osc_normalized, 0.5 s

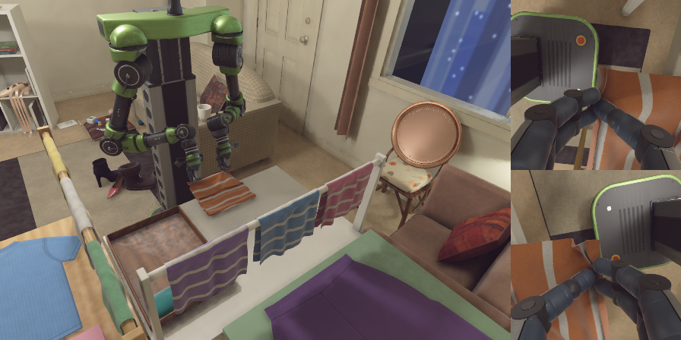R 256 -81 40, -5 0 -100, -100 8 5, 0, tips 0 -10 145, 12 6 147, -12 6 147. L 256 84 41, -5 0 -100, 100 0 -5, 0, tips 0 6 146, 12 -4 148, -12 -5 147. Base. Camera 1371 -612 1004, -63 51 -59, 60 80 5

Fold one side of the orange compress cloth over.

[-0.002, 0.001, 0.000, 0.000, 0.000, 0.000, 0.99, 0.000, 0.000, 0.000, 0.000, 0.000, 0.000, 0.000, 0.000, 0.000, -0.002, -0.001, 0.000, 0.000, -0.005, 0.000, 1.00, 0.000, 0.000, 0.000, 0.000, 0.000, 0.000, 0.000, 0.000, 0.000, -0.365, 0.000, 0.001]
